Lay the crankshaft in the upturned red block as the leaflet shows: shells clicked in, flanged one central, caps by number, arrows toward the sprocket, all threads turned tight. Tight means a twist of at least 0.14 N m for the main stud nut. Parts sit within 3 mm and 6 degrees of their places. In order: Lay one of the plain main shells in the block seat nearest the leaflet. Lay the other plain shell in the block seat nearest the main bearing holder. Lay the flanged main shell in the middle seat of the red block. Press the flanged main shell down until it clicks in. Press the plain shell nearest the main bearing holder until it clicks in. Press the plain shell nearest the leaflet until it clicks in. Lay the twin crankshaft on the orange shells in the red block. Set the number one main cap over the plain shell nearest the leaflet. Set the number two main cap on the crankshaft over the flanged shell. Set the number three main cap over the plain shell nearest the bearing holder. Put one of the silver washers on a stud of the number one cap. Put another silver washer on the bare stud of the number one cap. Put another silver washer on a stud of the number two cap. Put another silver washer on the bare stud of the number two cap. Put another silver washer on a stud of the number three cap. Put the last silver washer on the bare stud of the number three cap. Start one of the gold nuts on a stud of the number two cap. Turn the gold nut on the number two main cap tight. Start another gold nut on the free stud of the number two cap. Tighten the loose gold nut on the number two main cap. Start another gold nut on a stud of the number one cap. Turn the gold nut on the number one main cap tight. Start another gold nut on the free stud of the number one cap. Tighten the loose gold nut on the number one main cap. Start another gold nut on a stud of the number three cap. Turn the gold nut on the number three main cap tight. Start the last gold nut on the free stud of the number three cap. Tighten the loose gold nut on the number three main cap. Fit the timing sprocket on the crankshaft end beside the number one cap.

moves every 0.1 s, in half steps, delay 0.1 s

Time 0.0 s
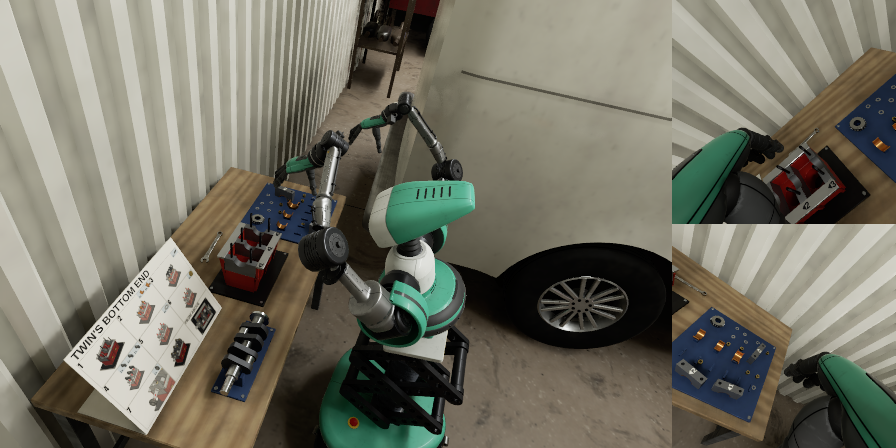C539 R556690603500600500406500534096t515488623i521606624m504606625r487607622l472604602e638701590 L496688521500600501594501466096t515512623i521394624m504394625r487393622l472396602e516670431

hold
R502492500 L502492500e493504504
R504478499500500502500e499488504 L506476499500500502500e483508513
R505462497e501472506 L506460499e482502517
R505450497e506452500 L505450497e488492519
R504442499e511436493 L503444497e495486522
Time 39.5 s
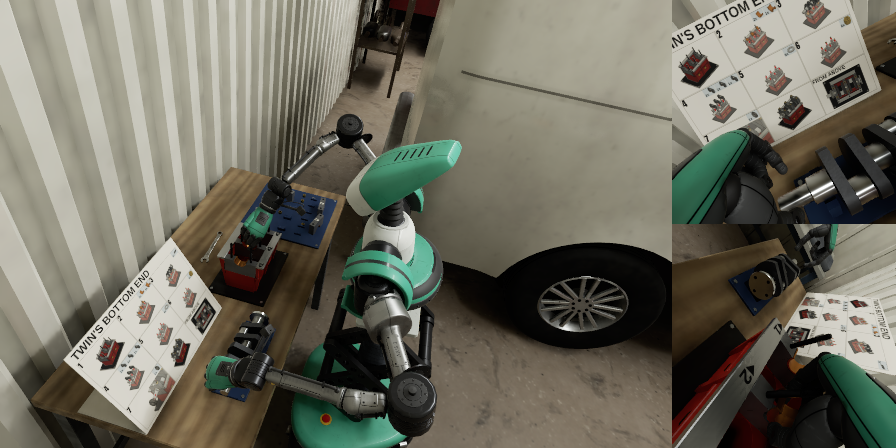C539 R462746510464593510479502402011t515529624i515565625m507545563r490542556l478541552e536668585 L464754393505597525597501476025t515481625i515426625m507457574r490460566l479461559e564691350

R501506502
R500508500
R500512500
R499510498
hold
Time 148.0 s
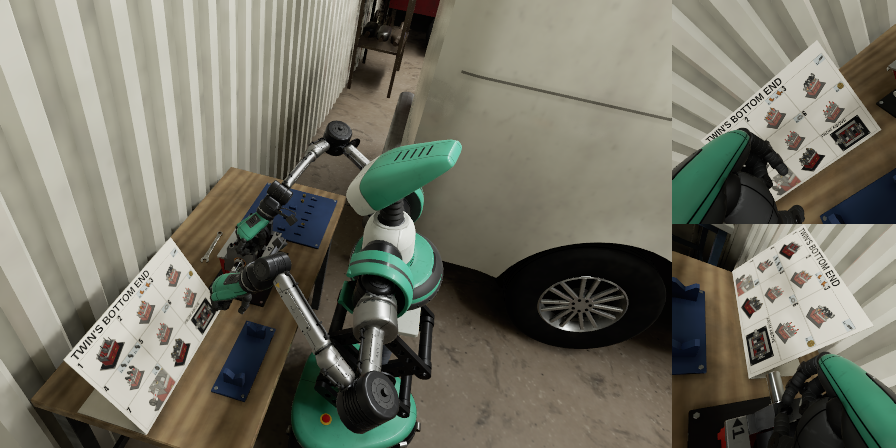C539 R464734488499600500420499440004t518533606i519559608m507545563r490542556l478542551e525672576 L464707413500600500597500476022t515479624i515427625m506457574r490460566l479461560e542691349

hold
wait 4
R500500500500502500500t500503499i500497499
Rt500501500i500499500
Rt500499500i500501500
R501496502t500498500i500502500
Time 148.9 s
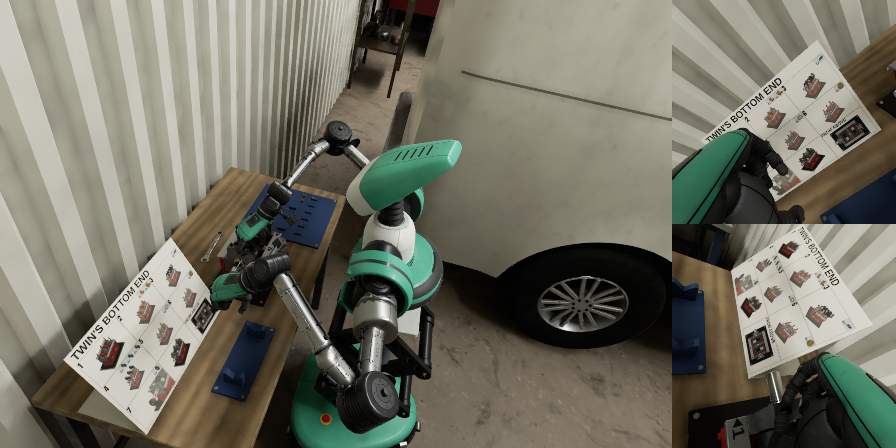C539 R464734488499600500420499440004t518533607i519559608m507545563r490542556l478542551e525672576 L464707413500600500597500476022t515479624i515427625m506457574r490460566l479461560e542691349

R500478504t500497501i500503500
R500458513500502500500t500497500i499504500m500499503r500499502l500499501
R498458547500510500500m500499507r500497503l501497503
R497468583500518500500i499502500m500498507r500499506l500499504
R496478613500524500500m500499507r500499504l500499503e563504554
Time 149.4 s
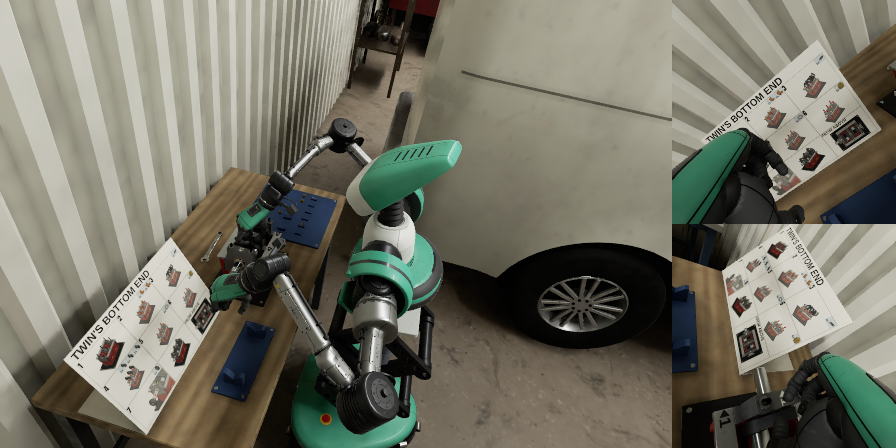C539 R464727495499600500417499445009t518530607i518563608m507544568r490540558l478540553e528670579 L464707412500600500597500476022t515479624i515427625m506457574r490460566l479461560e542691349

R495486626500528500500i500501500r500500503l500501504e569508553
R494488629502528499500m500500503r500500502l501499504e573512552
R494490629501528497500r500500502l501499504e570518545
R493492630501528497500r500500502e567522539
R493496630502530499500r500500502e561522531
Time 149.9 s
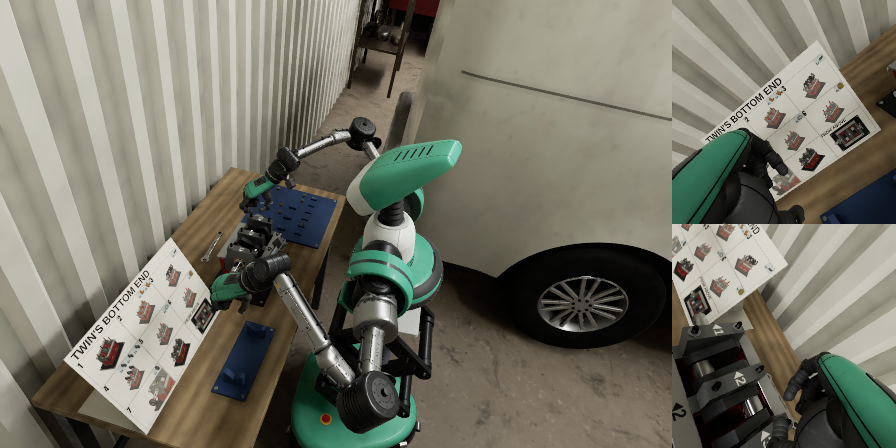C539 R462723529499600500405499468009t518529606i518564608m507543573r490540564l479539559e547674594 L464707413500600500597500476022t515479624i515427625m506457574r490460566l479461560e542691349

R493508630502530499500r500500502e554526525
R494522627500530500500e547528520
R493542621502530499500e541526516
R494558613502530499500e530528512
R494572609502530499500e525528510
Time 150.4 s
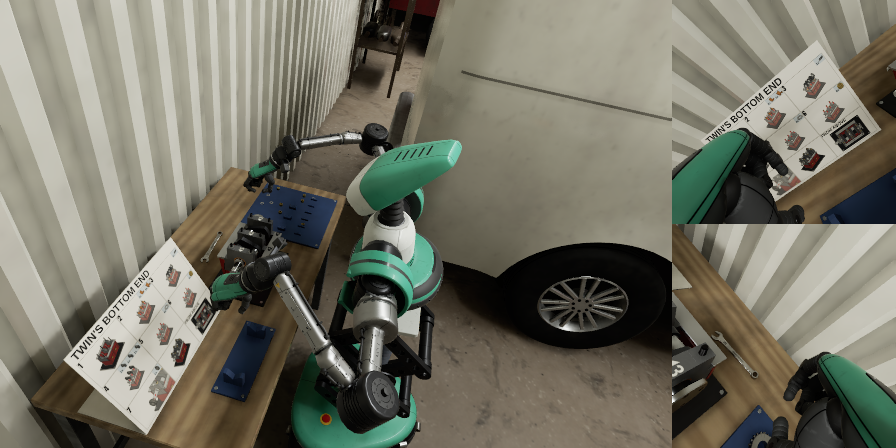C539 R460730564500600500400500496009t518529606i518564608m507543574r490540566l479539559e562681600 L464707413500600500597500476022t515479624i515427625m506457574r490460566l479461560e542691349

R494576605501530502500e519524507
R495580602501528502500
R495580602502528499500
R495580602502530499500
R495582597503528501500
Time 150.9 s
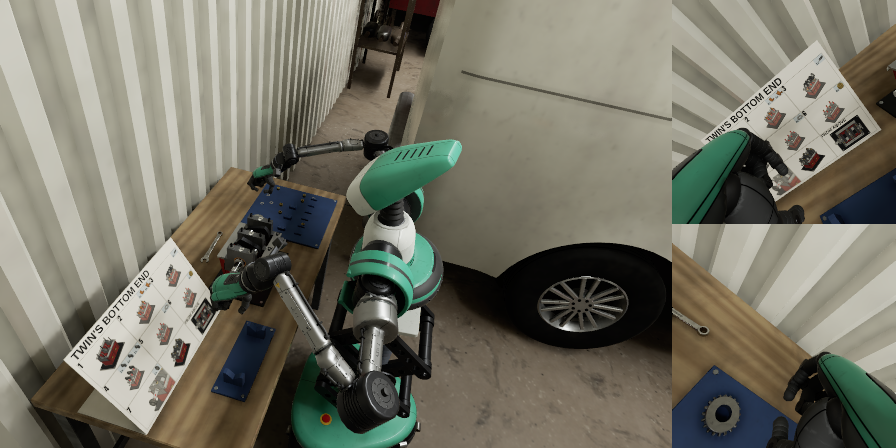C539 R459751593501600500403501523009t518529606i518564608m507543574r490540566l479539559e566688602 L464707413500600500597500476022t515479624i515427625m506457574r490460566l479461560e542691349

R495582582501524502500
R494578562501518502500e471514496
R497566537501510502500e476510496
R497550512501504502500e485508496
R498528501
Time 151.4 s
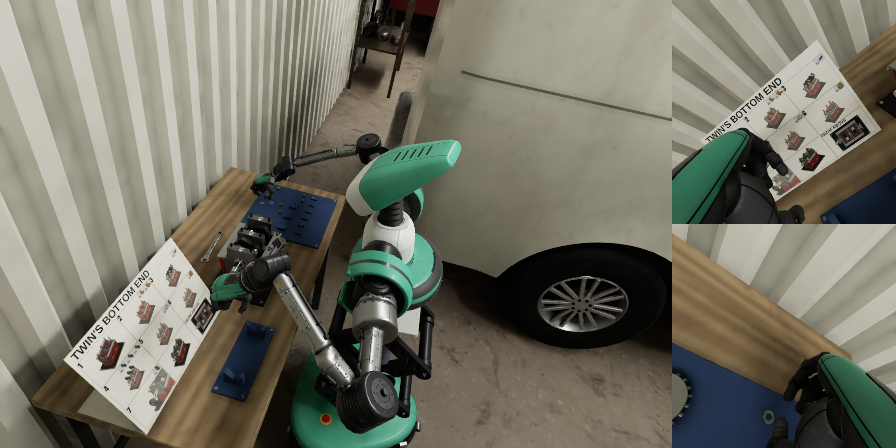C539 R458771610500600500408500539009t518529606i518564608m507543574r490540566l479539559e561692601 L464707413500600500597500476022t515479624i515427625m506457574r490460566l479461560e542692349

hold
hold
hold
hold
hold
R500512500
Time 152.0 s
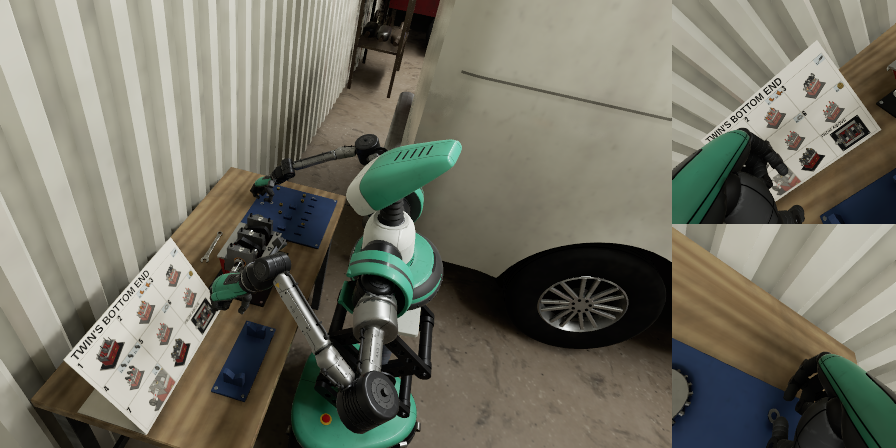C539 R458774610500600500408500540009t518529606i518564608m507543574r490540566l479539559e559693601 L464707413500600500597500476022t515479624i515427625m506457574r490460566l479461560e542691349

R502524499
R502526499
R499522498
R499512498
hold
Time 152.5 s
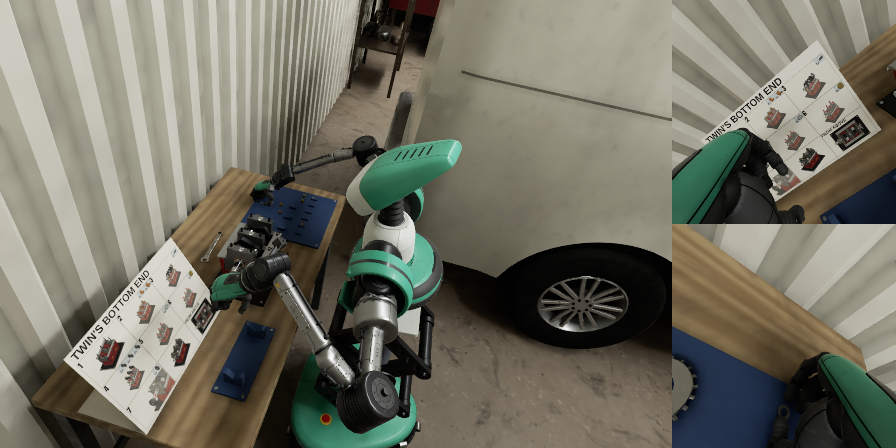C539 R458779610500600500408500540009t518529606i518564608m507543574r490540566l479539559e558694601 L464707413500600500597500476022t515479624i515427625m506457574r490460566l479461560e542691349

hold
Rt500505500i500496501
hold
Ri500496500
Ri501495500
Rt500501500
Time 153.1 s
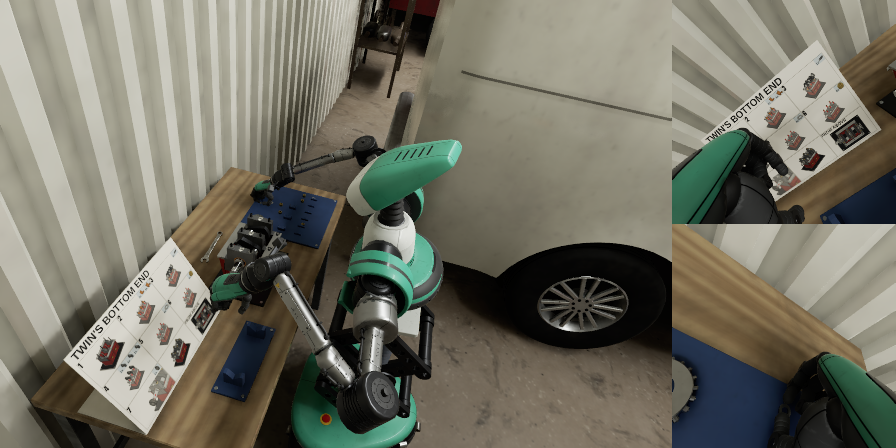C539 R458779610499600500408499540003t518534606i518560607m507543574r490540566l479539559e558694600 L464707413500600500597500476022t515479624i515427625m506457574r490460566l479461560e542691349

Rt500498500i500499500
R503504501t500501498i500498498m500500499r500501498l500500499
Rt500503497i500497498m500500497r500500497l501500497
R503496501i500498499
R503482501t501504498i501496499m500500497r500500497
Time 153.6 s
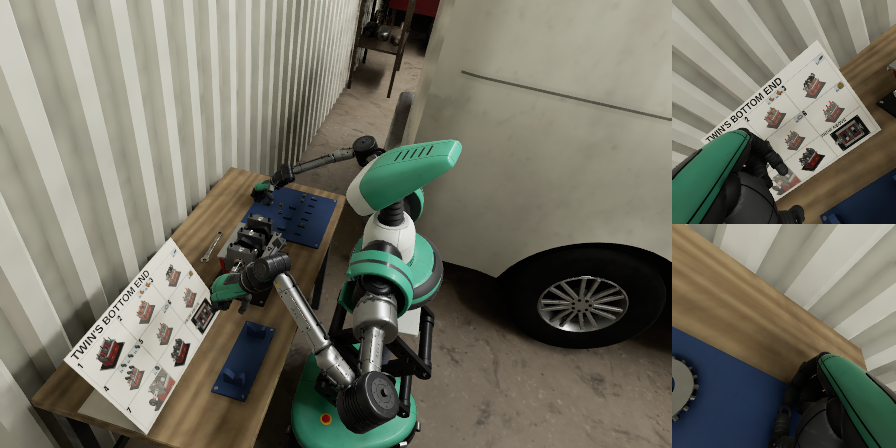C539 R458779610500600500408500540003t518533606i518559607m507543572r490540564l479539558e558694600 L464707413500600500597500476022t515479624i515427625m506457574r490460566l479461560e542691349

R499464498m500500497r500500497l501500497
R499446494i501495498m500500497
R498432481t500504499m500500497r500500497
R496424460m500500497r500500497l500500498e514476502
R497420437
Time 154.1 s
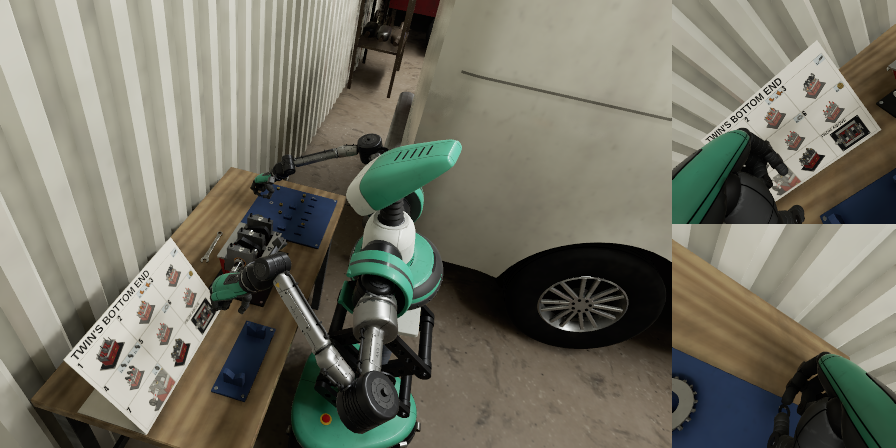C539 R458766607500600501408499540003t518533606i519559608m507543567r491540560l480539554e561692601 L464707413500600500597500476022t515479624i515427625m506457574r490460566l479461560e542691349

R496420418t500505498i501495498m500500497r499501498l500501498
R496422407
R495422405
R495422405m500501499r500501499l500501499e474468492
R494422403e469464486
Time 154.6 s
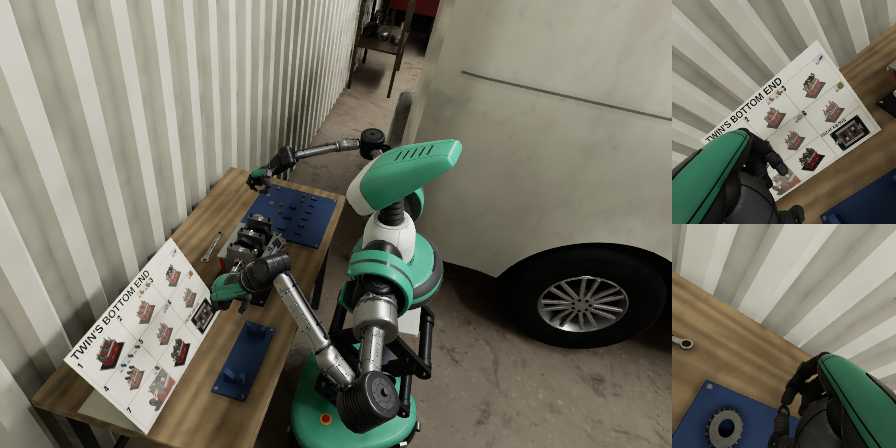C539 R457744584499600501408499540003t518533607i519558608m507543564r490541557l479540552e561686601 L464707413500600500597500476022t515479624i515427625m506457574r490460566l479461560e542691349

R493422401e463458482
R495430401m500501499r500502499l500501499
R494436394
R494452390
R494468384e438460458
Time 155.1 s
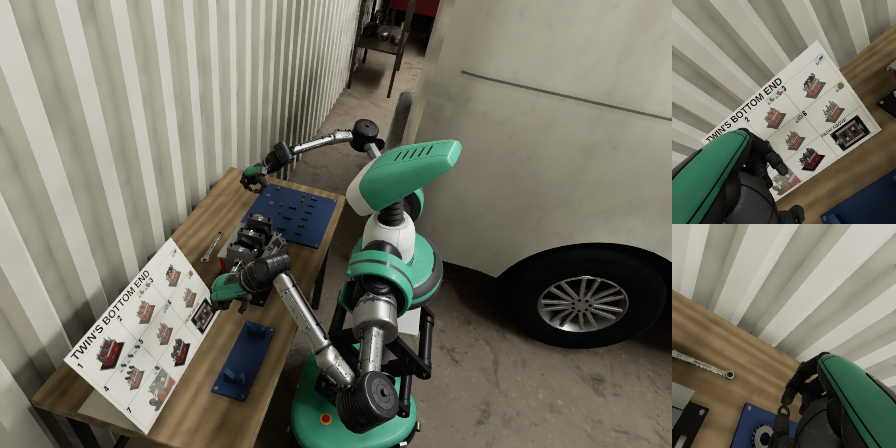C539 R456727559499600501408499540003t518533607i519558608m507545563r490543556l478542551e551676596 L464707413500600500597500476022t515479624i515427625m506457574r490460566l479461560e542691349

R494486379e435462451
R495498381e432472446
R495504387e435478442
R495506401
R496510416
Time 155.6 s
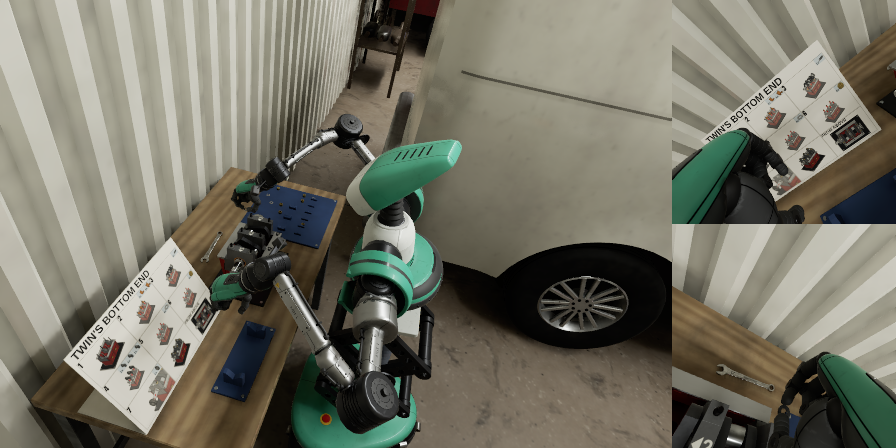C539 R454723527500600500408499540003t518533607i519558608m507545562r490543556l478542551e533667582 L464707413500600500597500476022t515479624i515427625m506457574r490460566l479461560e542691349

R497514437
R498522463
R499522485
R501512497
hold
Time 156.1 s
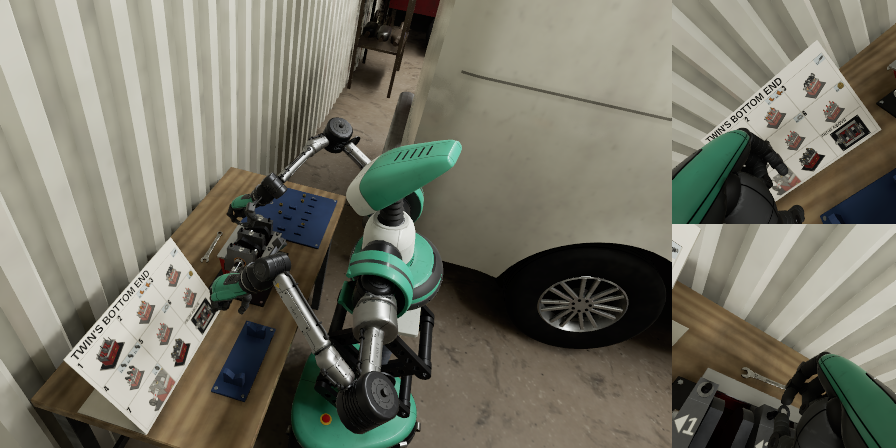C539 R453728512500600500408500540003t518533607i519558608m507545562r490543556l478542551e524667573 L464707413500600500597500476022t515479624i515427625m506457574r490460566l479461560e542691349

hold
hold
R499502498
R499506498
R499508498
R501508497
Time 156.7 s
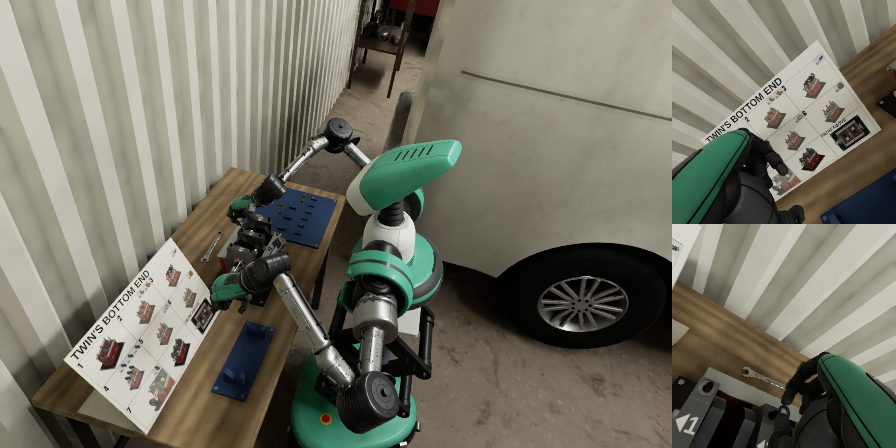C539 R453729512500600500408500539003t518533607i519558608m507545562r490543556l478542551e524668573 L464707413500600500597500476022t515479624i515427625m506457574r490460566l479461560e542691349

R501508497
R499510498
R500510500
R500510500
R500510500
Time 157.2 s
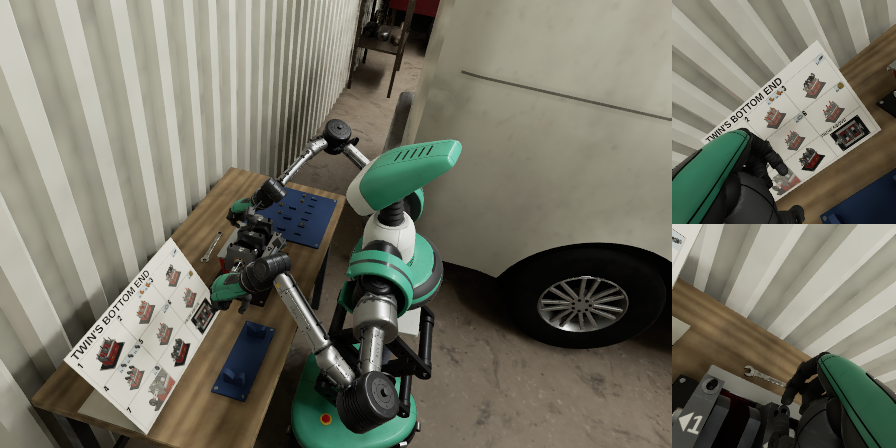C539 R453731512500600500408500539003t518533607i519558608m507545562r490543556l478542551e523669573 L464707413500600500597500476022t515479624i515427625m506457574r490460566l479461560e542691349

R500510500e498498496
R502510499
R502508499
R500506500
hold
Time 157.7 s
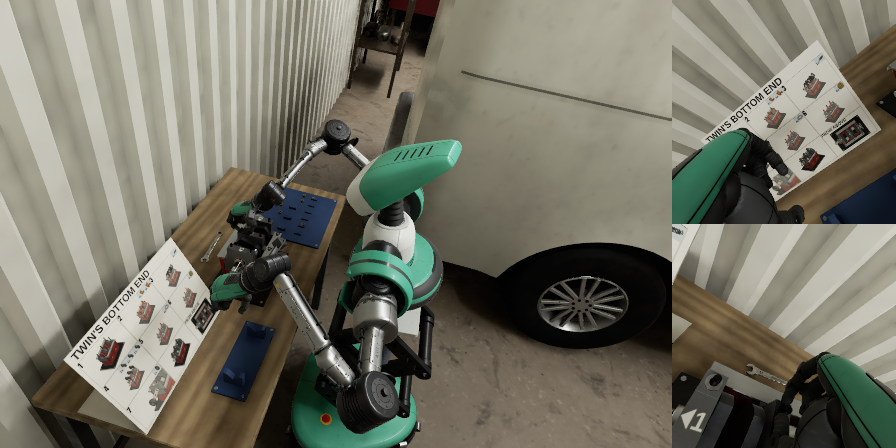C539 R453734511500600500408500539003t518533607i519558608m507545562r490543556l478542551e523669572 L464707413500600500597500476022t515479624i515427625m506457574r490460566l479461560e542691349

R500500500
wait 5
Rt501503499i500498499
Rt500501500i500499500
Rt500499500i500501500
R501496502t500498500i500502500
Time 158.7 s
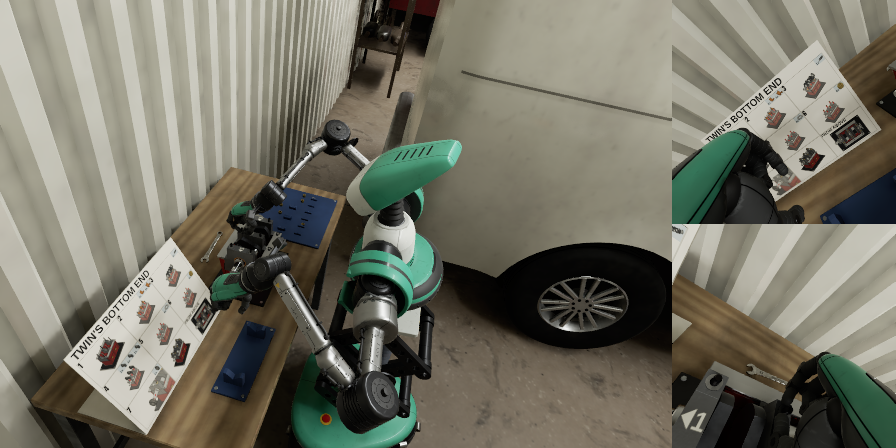C539 R453734511500600500408500539004t518533607i519558608m507545562r490543556l478542551e523669572 L464707413500600500597500476022t515479624i515427625m506457574r490460566l479461560e542691349

R502478504t500497500i500503500
R502460510500496500500t500497500i499505500m500499503r500499502l500499501
R506458541500488500500m500498507r500497503l500498505
R512466576500480500500m500499509r500498506l500499504
R516474603500474500500r500499504l501498504e584512580
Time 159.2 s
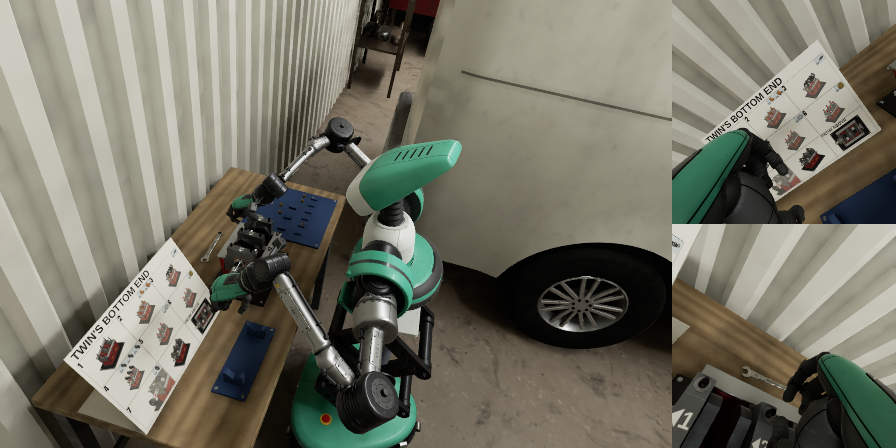C539 R453729513500600500407500537008t518530607i518563608m507544564r490542557l478541551e527668576 L464707412500600500597500476022t515479624i515427625m506457574r490460566l479461560e542691349

R518480618500470500500m499500505l501499504e598522580
R518490622500468500500r500501504l501499504e600534572
R518502622500466500500
R517516620500466500500r500500502
R518532618502466499500r500500502l500500501
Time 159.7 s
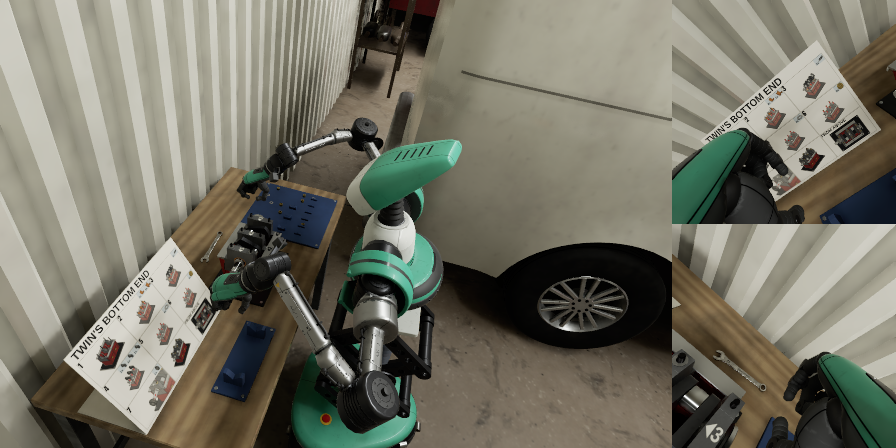C539 R458724543499600500401499511009t518529607i518564608m506543573r490541563l479539558e552676596 L464707413500600500597500476022t515479624i515427625m506457574r490460566l479461560e542691349

R517550611502466499500r500499501
R515564606500466500500
R513570602500466500500
R515572601500466500500m500501501
R517574601501468502500e511516504
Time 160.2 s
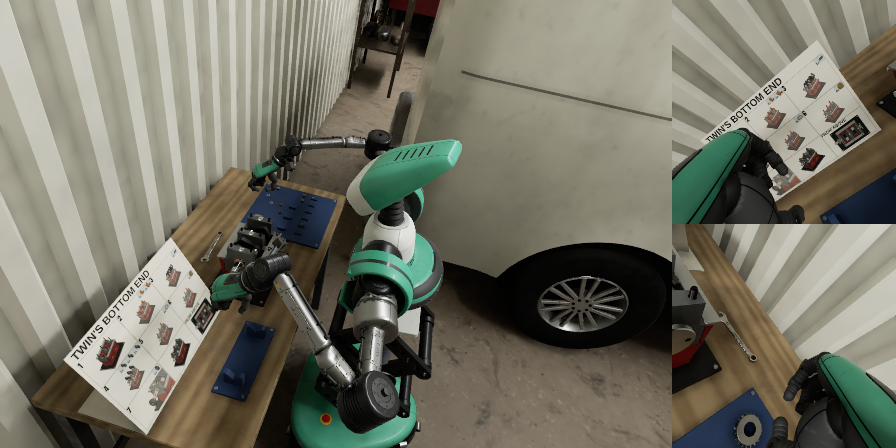C539 R462736574500600500402500479009t518529607i518564608m506543574r490540566l479539560e568688602 L464707413500600500597500476022t515479624i515427625m506457574r490460566l479461560e542691349

R514576600501468502500
R514574600503466501500
R515576597502468499500
R511574579500474500500
R508572558501480502500
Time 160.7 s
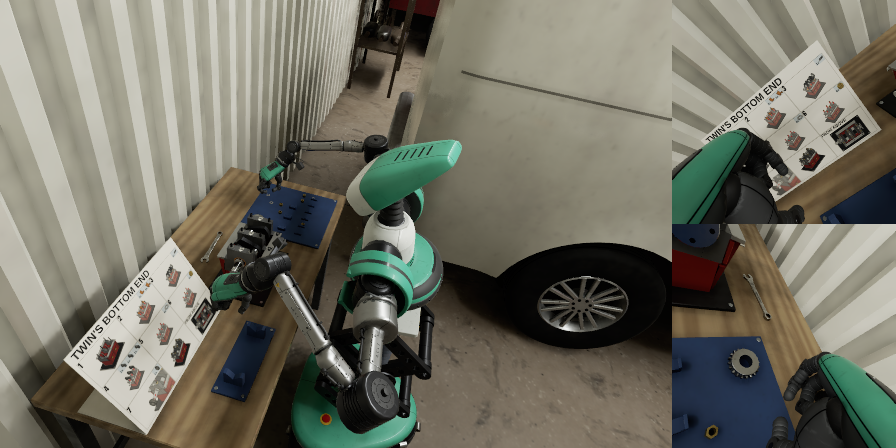C539 R466757602500600500413500450010t518529607i518564608m506544574r490540566l479539560e566693602 L464707413499600500597500476022t515479624i515427625m506457574r490460566l479461560e542691349

R505562533503488501500
R502548513
R501526502
hold
hold
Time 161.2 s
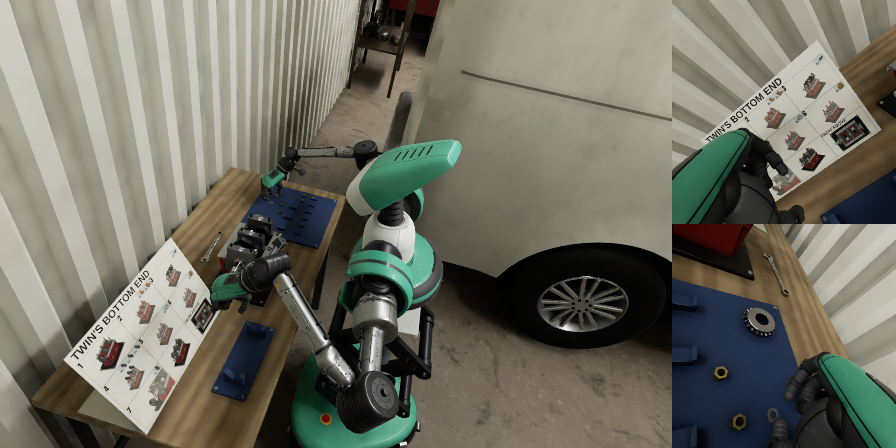C539 R468774612499600500420500440010t518529607i518564608m506544574r490540566l479539560e559699601 L464707413500600500597500476022t515479624i515427625m506457574r490460566l479461560e542691349

hold
R500512500500498500500
R500524500
R500526500
R499522498
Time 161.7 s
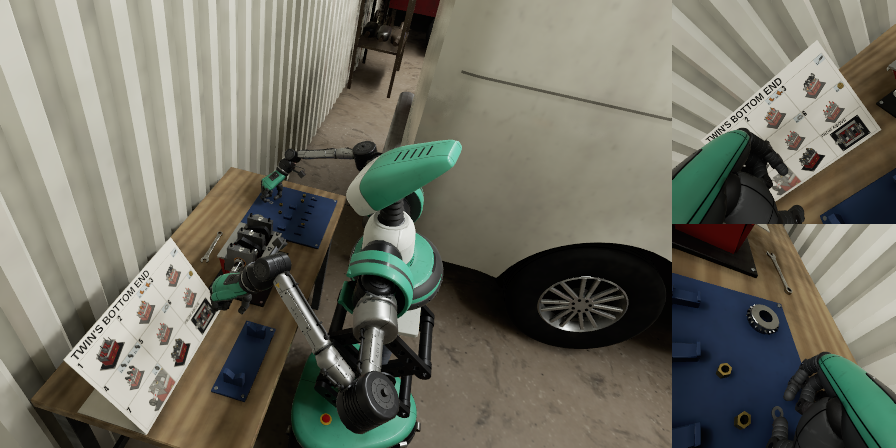C539 R468776613499600500421500439010t518529607i518564608m506544574r490540566l479539560e558700600 L464707413500600500597500476022t515479624i515427625m506457574r490460566l479461560e542691349

R499512498
hold
hold
hold
Rt500505500i500496501
hold
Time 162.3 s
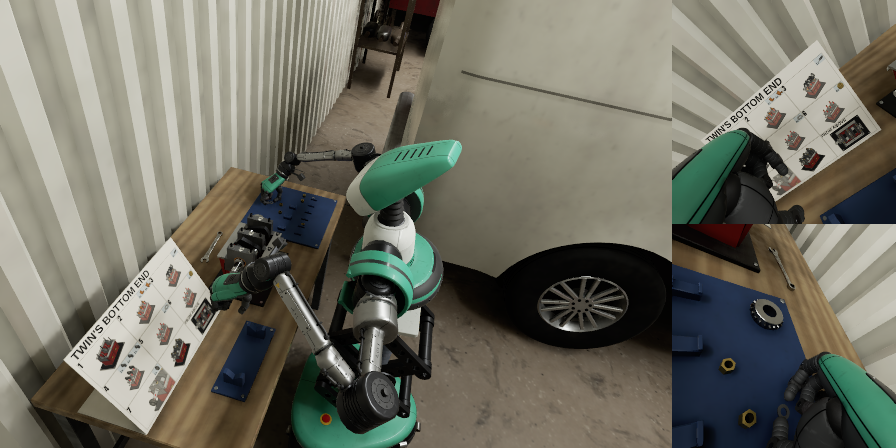C539 R468779612499600500420499439009t518529606i518564607m506544574r490540566l479539560e557701600 L464707413500600500597500476022t515479624i515427625m506457574r490460566l479461560e542691349

Ri500495500
Ri501495500
Rt500501500i501495500
Rt500498499i500499499
Rt500502498i500498498m500500497r500500498l500501498
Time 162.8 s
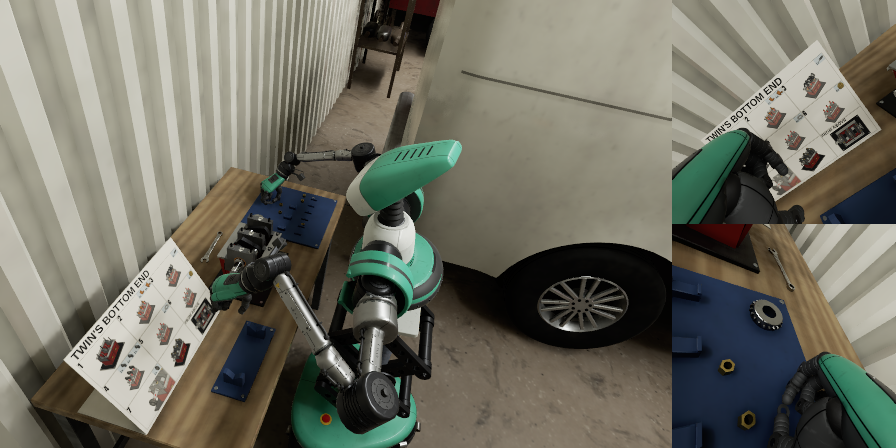C539 R467779612499600500420499439003t518533607i519559608m506544574r490540566l479539560e557701600 L464707413500600500597500476022t515479624i515427625m506457574r490460566l479461560e542691349

Rt500503497i500498498r500500497l501500497
R501494502t500504498i500497499m500500497l501500497
R501482502i500496499m500500497r500500497l501501497e501486502
R499462498m500500497r500500497l501500497
R499442494i501495498m500500497l500500498
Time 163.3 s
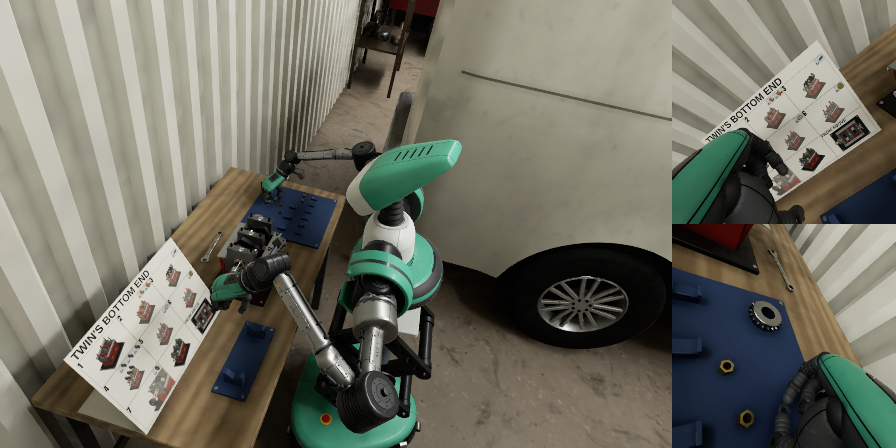C539 R468778612499600500420500439003t518534606i518559608m506544571r491540562l479539556e557700600 L464707413500600500597500476022t515479624i515427625m506457574r490460566l479461560e542691349

R500430476t501504499m500500497r500500497l500500498
R501424451
R501422427500500500500m500500497r499501497l500501498
R501422409
R501422400t500505497i501495498m500500497
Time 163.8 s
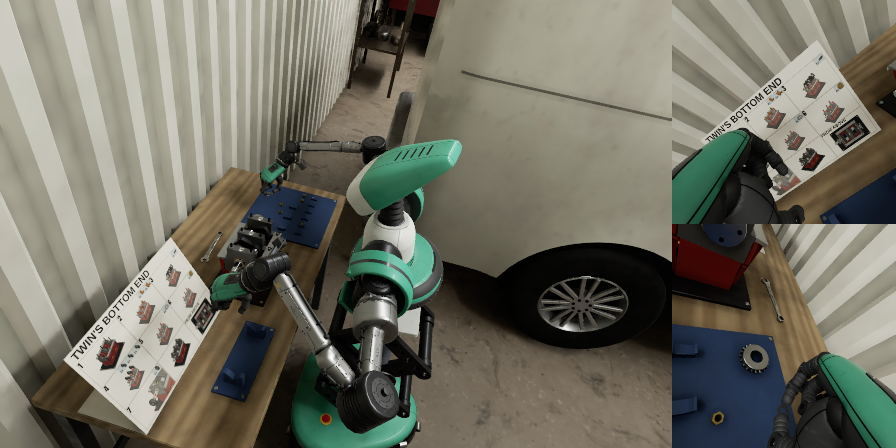C539 R468757600499600501420500439003t518533607i518559608m506544566r490541558l479540553e565694602 L464707413500600500597500476022t515479624i515427625m506457574r490460566l479461560e542691349

R501422398m500501498r500501499l500501499e514476502
R501424400
R501424400
R502426397m500500499r500501499l500501499
R503430395
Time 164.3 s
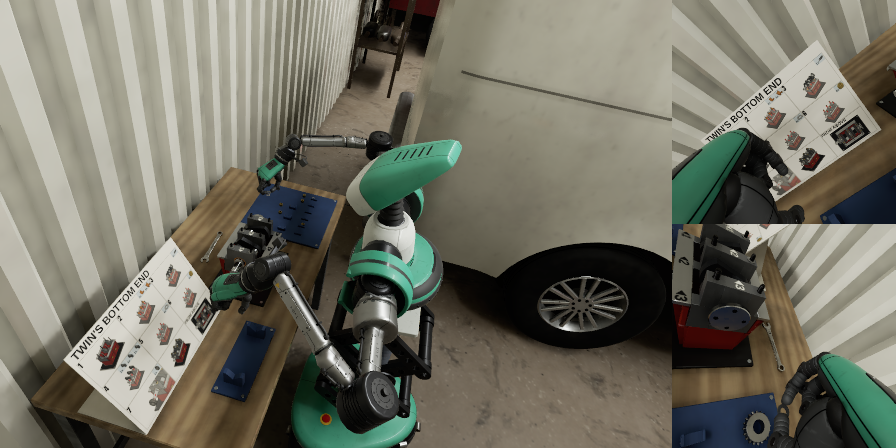C539 R468738575499600501420500440003t518533606i519559608m506545563r490541557l478541551e569689602 L464707413500600500597500476022t515479624i515427625m506457574r490460566l479461560e542691349

R502438391
R501450385e464468488
R501468380e455460484
R503484375
R504496377
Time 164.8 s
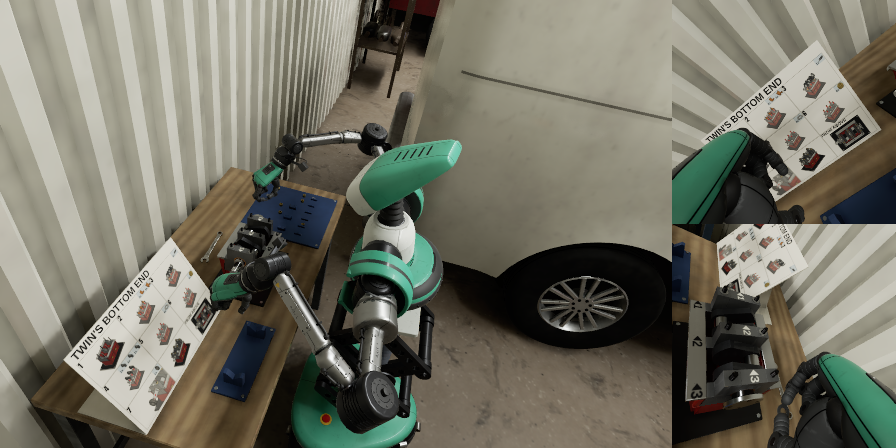C539 R468723541499600502420500440003t518533606i519559608m506545562r490542556l478542551e560681600 L464707413500600500597500476022t515479624i515427625m506457574r490460566l479461560e542691349

R502506382
R501508394e441472468
R502508411e449470467
R502514435e461484474
R502524462
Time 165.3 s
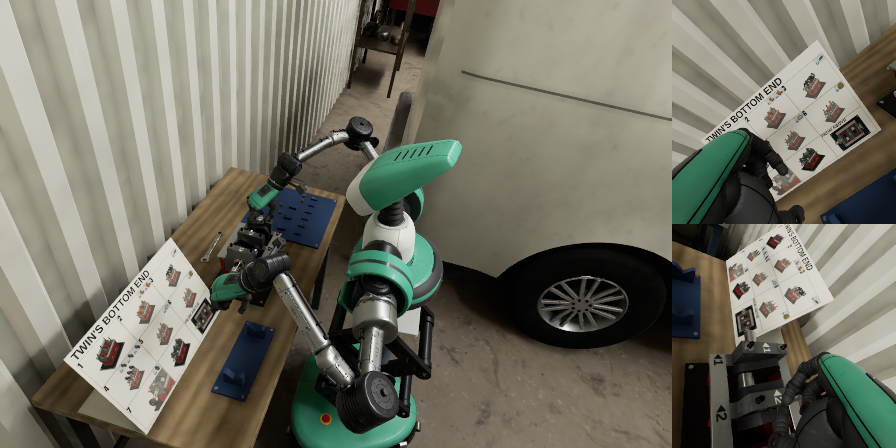C539 R469724512499600501420500439003t518533606i519559608m506545562r490542556l478542551e544673592 L464707413500600500597500476022t515479624i515427625m506457574r490460566l479461560e542691349

R500524482
hold
R502502499
hold
hold
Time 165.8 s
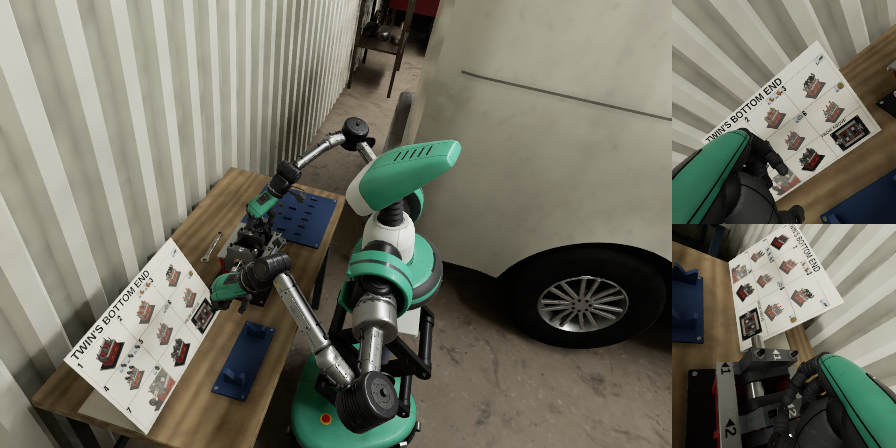C539 R469728508499600501420500440003t518533606i519559608m506545562r490542556l478542551e541673590 L464707413500600500597500476022t515479624i515427625m506457574r490460566l479461560e542692349

R500502500
R499506498
R499508498
R499508498498502501500
R499510498
